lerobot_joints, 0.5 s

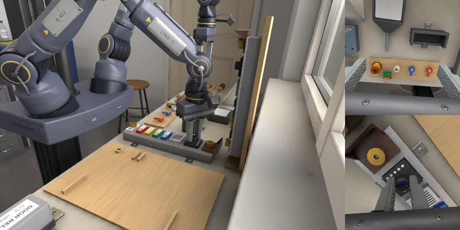R joints -30 59 -15 79 -7 50 62, 528 -16 811, 0 0 -100, -59 -81 -1, 21. L joints -10 19 -8 92 -19 71 10, 461 245 1003, 0 0 -100, 0 -100 0, 110. Torso joints 472. Base. Camera 721 -601 1149, -38 83 -40, 90 43 3
{"right_j1.pos": -30.3, "right_j2.pos": 59.2, "right_j3.pos": -15.5, "right_j4.pos": 79.4, "right_j5.pos": -6.9, "right_j6.pos": 49.6, "right_j7.pos": 62.3, "right_grip.pos": 19, "left_j1.pos": -10.2, "left_j2.pos": 18.9, "left_j3.pos": -7.5, "left_j4.pos": 92.4, "left_j5.pos": -18.7, "left_j6.pos": 70.9, "left_j7.pos": 9.5, "left_grip.pos": 100, "t1.pos": 471.8, "forward.pos": 0.0, "left.pos": 0.0, "turn_left.pos": 0.0}

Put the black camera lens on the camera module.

{"right_j1.pos": -39.1, "right_j2.pos": 62.7, "right_j3.pos": -30.7, "right_j4.pos": 79.2, "right_j5.pos": 11.0, "right_j6.pos": 50.1, "right_j7.pos": 114.8, "right_grip.pos": 14, "left_j1.pos": -10.2, "left_j2.pos": 18.9, "left_j3.pos": -7.5, "left_j4.pos": 92.4, "left_j5.pos": -18.7, "left_j6.pos": 70.9, "left_j7.pos": 9.5, "left_grip.pos": 100, "t1.pos": 471.8, "forward.pos": 0.0, "left.pos": 0.0, "turn_left.pos": 0.0}
